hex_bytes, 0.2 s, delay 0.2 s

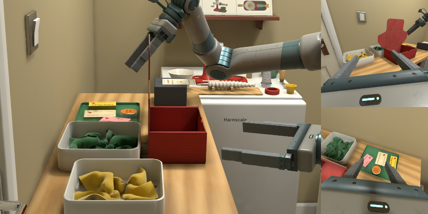R -81 370 1609, -62 75 -24, -26 9 96, 83. L 171 404 1063, -89 7 44, 44 -11 89, 128. Base. Camera 544, 0 30 95, 100 -1 0

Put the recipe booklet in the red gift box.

84D8779BA73F69B8665A9800800800800800800000800800800
